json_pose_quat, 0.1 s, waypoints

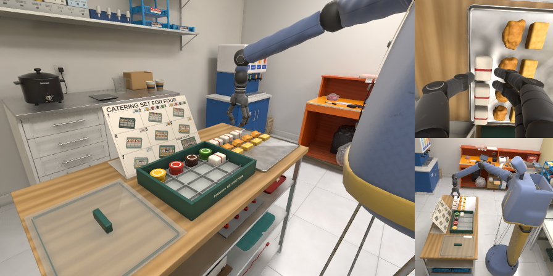R 838 -566 98, 0 0 -100, -100 -4 0, 39, tips 0 -31 177, 15 30 178, -15 30 178. Base. Camera 132 407 471, 65 -66 -37, -71 -71 3
{"arm": {"position": [0.838, -0.566, 0.098], "rotation": [0.001, -0.720, 0.694, -0.001], "gripper": 0.039, "thumb": [0.000, -0.031, 0.177], "index": [0.015, 0.030, 0.178], "middle": [-0.015, 0.030, 0.178]}, "base": [0.000, 0.000, 0.000]}

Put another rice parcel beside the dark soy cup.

{"arm": {"position": [0.839, -0.567, 0.067], "middle": [-0.015, 0.029, 0.178]}, "base": [0.000, 0.000, 0.001]}
